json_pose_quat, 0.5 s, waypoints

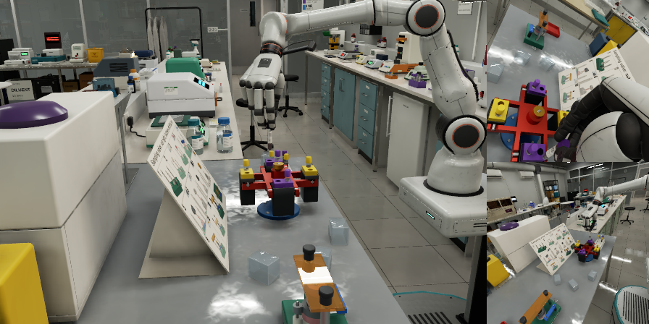R 631 -29 1085, -1 0 -100, 49 87 0, 5, tips 21 54 176, 34 80 178, 9 80 178, -15 61 79, -31 59 72. Base. Camera 839 1198 1374, -10 -94 -31, -99 11 -2
{"arm": {"position": [0.631, -0.029, 1.085], "rotation": [0.004, -0.252, -0.968, 0.000], "gripper": 0.005, "thumb": [0.021, 0.054, 0.176], "index": [0.034, 0.080, 0.178], "middle": [0.009, 0.080, 0.178], "ring": [-0.015, 0.061, 0.079], "little": [-0.031, 0.059, 0.072]}, "base": [0.000, 0.000, 0.000]}

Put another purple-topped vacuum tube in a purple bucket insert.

{"arm": {"position": [0.635, -0.014, 1.073], "rotation": [0.004, -0.250, -0.968, -0.004], "gripper": 0.000, "thumb": [0.022, 0.065, 0.173], "index": [0.033, 0.074, 0.176], "middle": [0.009, 0.076, 0.176], "little": [-0.030, 0.059, 0.072]}}
